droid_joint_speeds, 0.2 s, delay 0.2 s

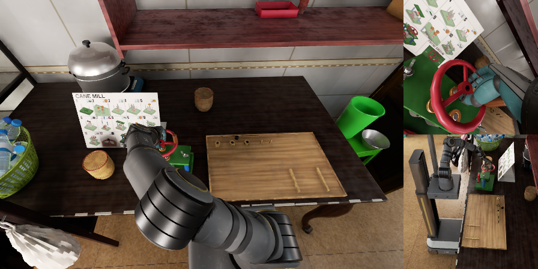R joints -88 41 -50 100 -10 35 69, 445 292 951, 2 -9 -100, 98 -20 3, 26, tips 13 19 104, 18 60 105, 3 55 105. Torso joints 578. Base. Camera 14 155 1543, 61 -4 -79, -7 -100 0

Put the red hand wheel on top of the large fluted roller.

[0.01, 0.06, 0.02, 0.01, 0.02, -0.05, 0.03, 0.86, 0.000, 0.000, 0.000, 0.000, 0.000, 0.000, 0.000, 0.000, 0.000, 0.000, 0.000, 0.000, 0.00]
